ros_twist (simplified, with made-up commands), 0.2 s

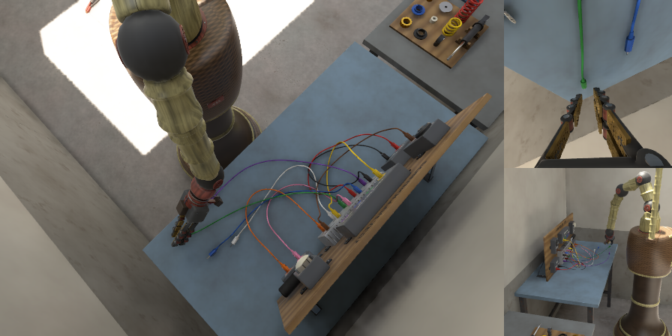R 485 -342 56, 22 -71 -67, 94 -2 34, 24. Base. Camera 679 -134 1046, -25 12 -96, 55 83 -4

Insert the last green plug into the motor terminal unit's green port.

twist: {linear: {x: 0.003, y: -0.002, z: -0.073}, angular: {x: 0.00, y: 0.00, z: 0.00}}
gripper: {position: 0.024}
cmd_vel: {linear: {x: 0.000, y: 0.000}, angular: {z: 0.00}}
